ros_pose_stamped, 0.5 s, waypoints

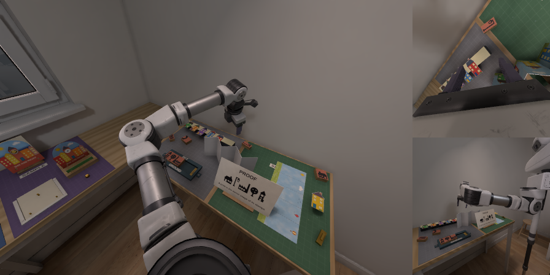R 799 -213 183, 28 -18 -94, -93 -29 -22, 76. Base. Camera 254 -9 593, 75 -9 -65, -11 -99 0
pose: {position: {x: 0.7991, y: -0.2127, z: 0.1829}, orientation: {x: -0.785, y: 0.596, z: -0.168, w: 0.015}}
gripper: {position: 0.0759}
base: {forward: 0.0000, left: 0.0000, turn_left: 0.000}

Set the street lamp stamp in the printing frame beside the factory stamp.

pose: {position: {x: 0.8152, y: -0.3016, z: 0.0838}, orientation: {x: -0.863, y: 0.465, z: -0.178, w: -0.083}}
